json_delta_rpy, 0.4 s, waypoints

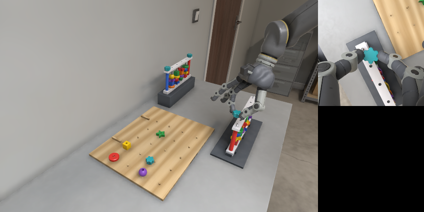R 505 -154 197, 23 32 -92, 83 -56 1, 23, tips 0 -25 175, 30 100 174, 0 22 178, -30 101 173. Base. Camera 469 536 595, 40 -76 -52, -88 -47 1

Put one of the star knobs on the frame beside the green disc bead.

{"arm": {"position": {"x": -24.6, "y": -2.8, "z": -11.3}, "rotation": {"roll": 0.0, "pitch": 0.7, "yaw": 1.6}, "grip": 0.06, "thumb": {"thumb_x": 0.0, "thumb_y": 3.0, "thumb_z": 0.0}, "index": {"index_x": 0.0, "index_y": 2.0, "index_z": -1.0}, "middle": {"middle_x": 0.0, "middle_y": -4.0, "middle_z": -1.0}, "ring": {"ring_x": 0.0, "ring_y": 1.0, "ring_z": -1.0}}}
